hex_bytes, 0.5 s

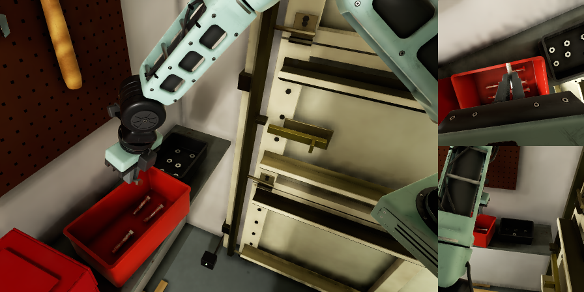R -176 451 435, -26 95 16, 53 0 85, 7. Camera 584, 4 63 78, 100 -6 0

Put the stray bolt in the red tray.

69762AAD887C83D665FF4
